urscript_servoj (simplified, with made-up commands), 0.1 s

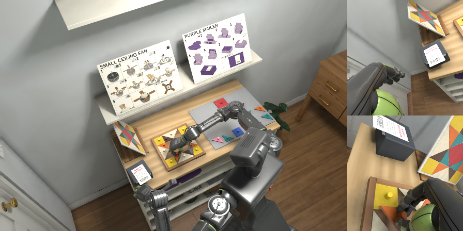R joints 85 22 -92 100 61 -57 41, 485 45 885, 0 -1 -100, 71 70 -1, 6, tips 15 35 124, 24 56 125, 7 57 126, -10 41 59, -21 41 53. L joints 89 99 -45 125 99 -93 28, 310 399 1124, -1 -1 -100, -100 0 1, 96, tips 15 12 123, 21 -106 124, 4 -106 125, -13 -107 122, -28 -104 102. Torso joints 373. Base. Camera -173 638 2400, 46 -41 -79, -72 -70 -5
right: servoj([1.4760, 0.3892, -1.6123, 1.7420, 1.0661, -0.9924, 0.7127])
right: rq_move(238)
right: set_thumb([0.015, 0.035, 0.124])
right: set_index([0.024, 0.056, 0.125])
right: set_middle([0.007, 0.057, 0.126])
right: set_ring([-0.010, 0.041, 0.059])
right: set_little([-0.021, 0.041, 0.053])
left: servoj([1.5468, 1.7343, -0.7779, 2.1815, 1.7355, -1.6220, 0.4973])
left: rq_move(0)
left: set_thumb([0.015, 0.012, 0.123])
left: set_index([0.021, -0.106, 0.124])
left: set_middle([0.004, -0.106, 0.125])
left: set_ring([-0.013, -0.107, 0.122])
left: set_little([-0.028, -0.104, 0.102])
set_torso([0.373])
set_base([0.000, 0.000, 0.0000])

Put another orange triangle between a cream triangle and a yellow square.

right: servoj([1.4701, 0.3885, -1.6146, 1.7386, 1.0603, -0.9886, 0.7126])
right: rq_move(255)
right: set_thumb([0.016, 0.043, 0.122])
right: set_index([0.023, 0.053, 0.124])
right: set_middle([0.006, 0.053, 0.124])
right: set_ring([-0.010, 0.042, 0.058])
set_base([0.000, 0.000, 0.0001])
